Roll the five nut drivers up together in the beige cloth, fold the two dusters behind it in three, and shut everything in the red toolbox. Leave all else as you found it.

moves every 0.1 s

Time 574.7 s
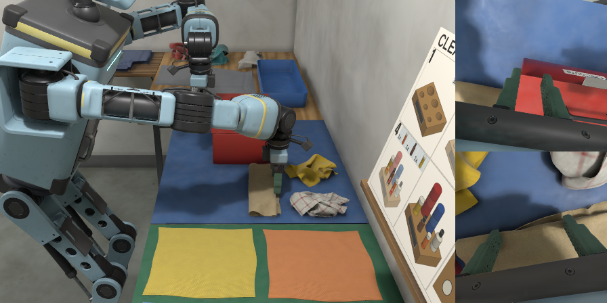C528 R533686538500600500494500400085e475605494 L476644582500600500506500600029e466582658

R500490499500501500496
R500481498500503500493
R501480494501508501500
R501487490501513503497
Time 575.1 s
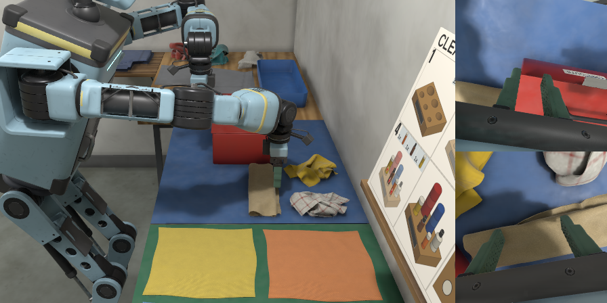C528 R533680537500600501489501401078e476602491 L476644582500600500506500600029e466582658

R502491488502517503500
R501494488502518503497
R501495487502519503500
R502495487502519503500
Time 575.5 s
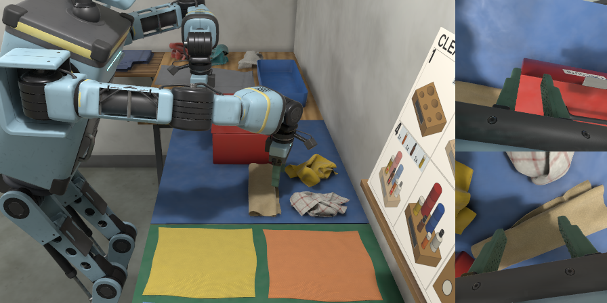C528 R533677531495600504463502407072e475601487 L476644582500600500506500600029e466582658

R502495487503518503500
R502496488503518503495
R502497488502518503500
R502497488502518503500e499496491
